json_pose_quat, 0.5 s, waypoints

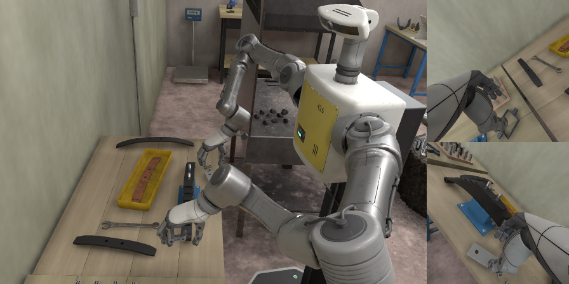R 350 -339 92, 0 0 -100, 99 13 0, 50, tips 13 18 134, 25 84 135, 7 84 135, -11 84 131. L 542 194 233, 0 0 -100, -98 18 0, 50, tips 13 -17 134, 26 -84 135, 7 -84 135, -11 -44 72. Base. Camera 624 850 939, -19 -83 -52, -98 19 5
{"right": {"position": [0.350, -0.339, 0.092], "rotation": [0.001, -0.660, -0.751, -0.001], "gripper": 0.050, "thumb": [0.013, 0.018, 0.134], "index": [0.025, 0.084, 0.135], "middle": [0.007, 0.084, 0.135], "ring": [-0.011, 0.084, 0.131]}, "left": {"position": [0.542, 0.194, 0.233], "rotation": [0.000, 0.641, -0.768, 0.000], "gripper": 0.050, "thumb": [0.013, -0.017, 0.134], "index": [0.026, -0.084, 0.135], "middle": [0.007, -0.084, 0.135], "ring": [-0.011, -0.044, 0.072]}, "base": [0.000, 0.000, 0.000]}

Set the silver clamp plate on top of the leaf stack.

{"right": {"position": [0.350, -0.340, 0.017], "rotation": [0.001, -0.657, -0.754, -0.001], "thumb": [0.013, 0.017, 0.134], "ring": [-0.011, 0.085, 0.132]}, "left": {"middle": [0.007, -0.085, 0.135]}}
